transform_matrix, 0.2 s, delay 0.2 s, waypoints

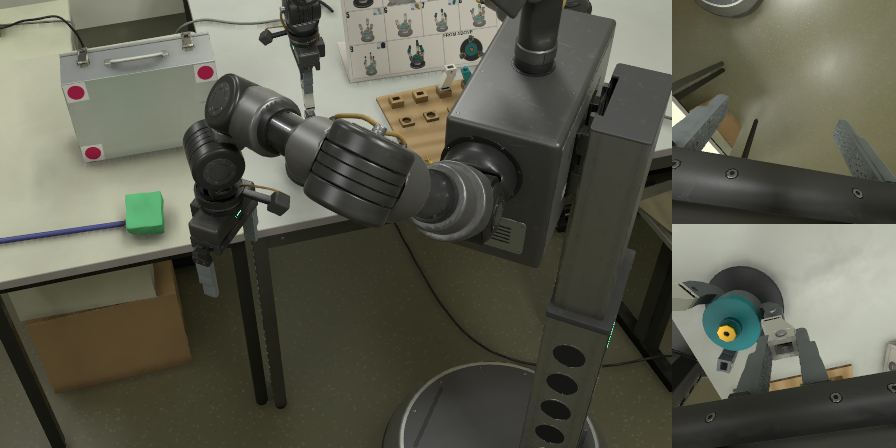R 632 -317 190, 0 0 -100, 63 -78 0, 26. L 359 456 483, 0 0 -100, 0 100 0, 110. Base. Camera -198 1213 1494, 31 -63 -71, -91 -42 -3
right matrix: 0.777 0.629 -0.001 0.632 0.629 -0.777 -0.002 -0.317 -0.002 0.001 -1.000 0.190; gripper: 0.026
left matrix: -1.000 0.000 0.000 0.359 0.000 1.000 0.000 0.456 0.000 0.000 -1.000 0.483; gripper: 0.110
base: 0.000 0.000 0.000

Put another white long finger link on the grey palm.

right matrix: 0.777 0.629 0.000 0.632 0.629 -0.777 -0.001 -0.317 0.000 0.001 -1.000 0.180; gripper: 0.002
left matrix: -1.000 0.000 0.000 0.359 0.000 1.000 0.000 0.455 0.000 0.000 -1.000 0.483
